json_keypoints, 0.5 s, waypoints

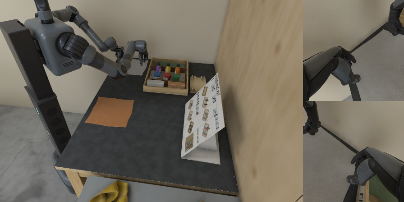R 672 -21 872, -2 1 -100, 82 58 -1, 41, tips 16 18 124, 26 76 125, 6 76 124, -13 41 67. L 564 134 873, 3 -3 -100, -82 -57 0, 42, tips 16 -18 123, 26 -76 125, 6 -76 124, -13 -40 67. Base. Camera -276 -1140 1679, 53 56 -64, 73 -68 1
{"right": {"points": [674.6, -22.0, 992.1, 646.9, -38.2, 872.5, 697.0, -2.9, 871.8], "thumb": [16.3, 18.2, 123.8], "index": [26.2, 76.1, 124.6], "middle": [5.6, 75.8, 124.1], "ring": [-13.1, 40.6, 66.9]}, "left": {"points": [561.0, 137.4, 992.8, 539.1, 116.1, 872.8, 589.5, 151.5, 873.1], "thumb": [16.4, -18.0, 123.4], "index": [26.2, -75.9, 124.8], "middle": [5.6, -76.1, 124.4], "ring": [-13.1, -40.0, 66.6]}, "base": [0.0, 0.0, 0.000]}

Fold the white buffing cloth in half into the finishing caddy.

{"right": {"points": [676.1, -19.0, 956.4, 648.6, -34.0, 836.6, 699.0, 1.4, 836.4], "thumb": [16.3, 17.9, 123.8], "index": [25.8, 76.2, 124.5], "middle": [5.6, 75.9, 124.1], "ring": [-13.4, 40.6, 67.0]}, "left": {"points": [563.3, 141.3, 958.8, 540.8, 121.4, 838.6, 591.2, 156.2, 839.0], "thumb": [16.4, -17.7, 123.4], "index": [25.8, -75.9, 124.8], "middle": [5.6, -76.2, 124.4], "ring": [-13.3, -40.8, 66.4]}, "base": [0.1, 0.0, 0.000]}
